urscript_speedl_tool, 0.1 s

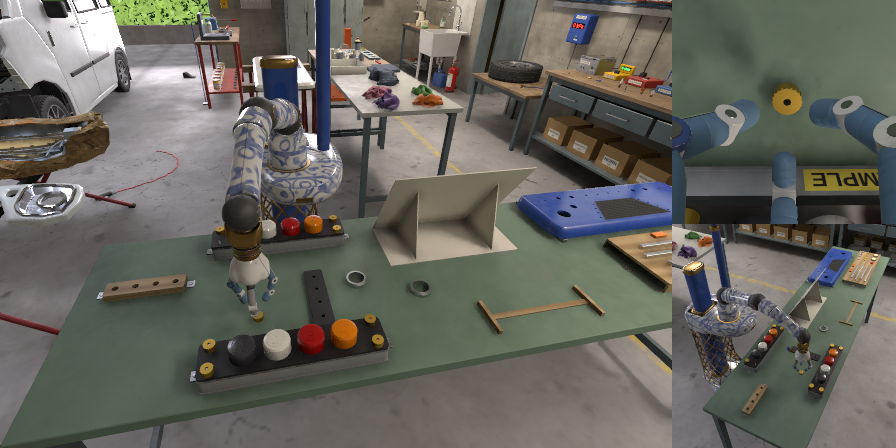R -184 639 600, -1 100 0, 94 1 -33, 39, tips 0 -27 147, 24 14 147, -24 14 147. Base. Camera 700, 1 57 82, 100 -1 0

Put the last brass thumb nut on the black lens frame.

speedl(in_tool([0.004, 0.008, 0.085, 0.00, 0.00, 0.00]), a=5)
rq_move(185)
set_thumb([0.000, 0.000, 0.000])
set_index([0.000, 0.000, 0.000])
set_middle([0.000, 0.000, 0.000])
set_base([0.000, 0.000, 0.00])
